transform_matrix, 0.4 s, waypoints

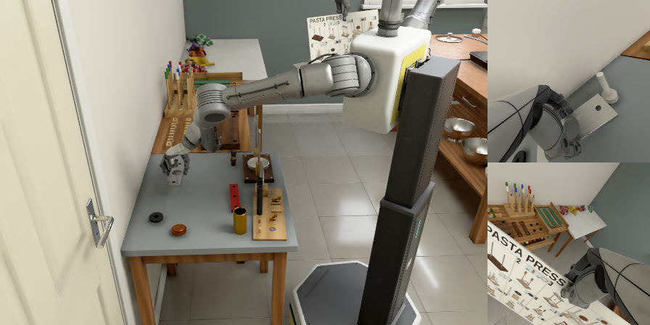R 501 -624 562, -21 10 -97, 88 -41 -23, 0, tips 17 44 133, 26 56 136, 6 56 135, -11 46 60. L 727 327 78, 1 0 -100, -82 -58 -1, 53, tips 13 -17 134, 26 -85 135, 7 -85 135, -11 -44 62. Base. Camera -417 1334 1007, 53 -68 -51, -79 -61 0
right matrix: 0.426 0.880 -0.209 0.501 0.905 -0.415 0.100 -0.624 0.001 -0.232 -0.973 0.562; gripper: 0.000; thumb: 0.017 0.044 0.133; index: 0.026 0.056 0.136; middle: 0.006 0.056 0.135; ring: -0.011 0.046 0.060
left matrix: 0.576 -0.817 0.011 0.727 -0.817 -0.576 0.004 0.327 0.003 -0.011 -1.000 0.078; gripper: 0.053; thumb: 0.013 -0.017 0.134; index: 0.026 -0.085 0.135; middle: 0.007 -0.085 0.135; ring: -0.011 -0.044 0.062
base: 0.000 0.000 0.000

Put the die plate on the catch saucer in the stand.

right matrix: 0.426 0.880 -0.210 0.501 0.905 -0.414 0.099 -0.624 0.001 -0.232 -0.973 0.563; thumb: 0.016 0.091 0.102; index: 0.017 0.024 0.116; middle: 0.004 0.033 0.119
left matrix: 0.593 -0.805 0.000 0.691 -0.805 -0.593 0.002 0.247 -0.002 -0.002 -1.000 0.143; gripper: 0.038; thumb: 0.014 -0.040 0.130; index: 0.025 -0.073 0.134; middle: 0.006 -0.074 0.132; ring: -0.011 -0.046 0.060
